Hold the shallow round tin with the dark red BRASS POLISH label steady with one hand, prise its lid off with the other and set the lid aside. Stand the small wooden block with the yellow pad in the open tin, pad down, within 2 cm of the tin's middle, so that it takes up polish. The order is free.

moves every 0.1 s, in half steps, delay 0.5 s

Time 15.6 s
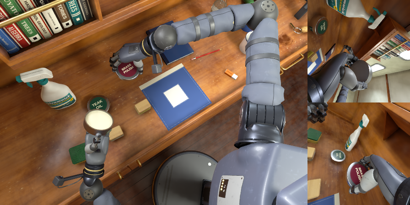C570 R487680348490600497401491506085t515498625i520597625m504599625r487593622l473595607e593625368 L467653286531417545520459411076t514496625i522406625m504405625r487411622l472413610e513703187

R506566513t501554492i499465499r502491500e467474500
R502554504e471480500
R499542498e471492500
R499526498e480498501
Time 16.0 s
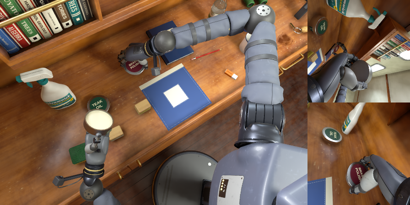C570 R492696362499599512401498511085t515498625i520597625m504599625r487593622l473595607e594630369 L467653286531417545520459411076t514496625i522406625m504405625r487411622l472413610e513703187

R500514500e494500501
R500506500e496502500
Re500502500
hold
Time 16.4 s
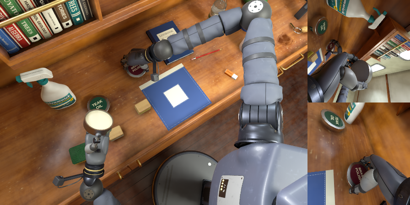C570 R493709365501599515401499512085t515498625i521597625m504599625r488593622l473595607e588625369 L467653286531417545520459411076t515496625i522406625m504405625r487411622l472413610e513703187

hold
Rt500542497i499473501m501485500r501493500
Rt500514501i500491501m500495500r500498500
Rt500499500i500501500m500501500r500501500l500501500
